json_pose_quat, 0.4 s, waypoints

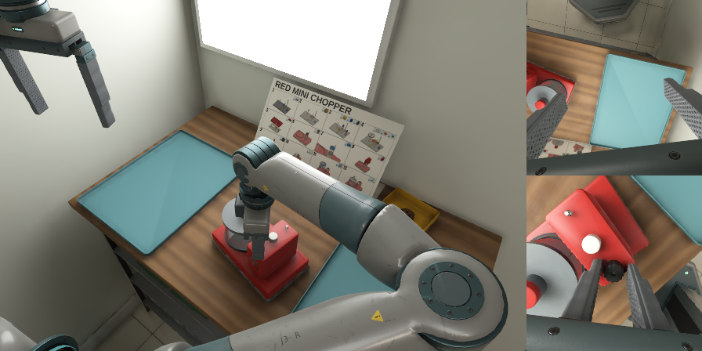R 457 -331 147, 0 0 -100, -98 -22 0, 33. L 435 -1 461, 0 0 -100, 0 100 0, 128. Camera 48 -456 803, 68 19 -71, 27 -96 0
{"right": {"position": [0.457, -0.331, 0.147], "rotation": [0.001, 0.780, -0.626, -0.001], "gripper": 0.033}, "left": {"position": [0.435, -0.001, 0.461], "rotation": [0.001, 0.000, -1.000, -0.001], "gripper": 0.128}}

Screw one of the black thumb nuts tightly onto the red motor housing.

{"right": {"position": [0.458, -0.330, 0.147], "rotation": [0.001, 0.987, -0.158, -0.001]}, "left": {"rotation": [0.001, 0.000, -1.000, 0.000]}}
